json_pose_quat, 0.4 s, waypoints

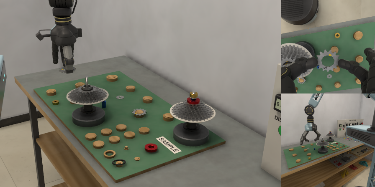R 371 488 178, 1 1 -100, -8 100 1, 48, tips 0 -37 161, 30 100 174, 0 34 163, -30 101 173. Camera 300 -976 740, 22 88 -42, 97 -24 1
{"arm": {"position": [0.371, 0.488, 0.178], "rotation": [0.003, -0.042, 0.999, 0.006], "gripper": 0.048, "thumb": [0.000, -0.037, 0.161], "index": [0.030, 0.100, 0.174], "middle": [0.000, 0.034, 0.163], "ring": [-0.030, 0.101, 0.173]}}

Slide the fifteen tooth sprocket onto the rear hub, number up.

{"arm": {"position": [0.421, 0.387, 0.209], "rotation": [-0.002, -0.238, 0.971, 0.002], "gripper": 0.033, "thumb": [0.000, -0.035, 0.160], "middle": [0.000, 0.031, 0.162]}}
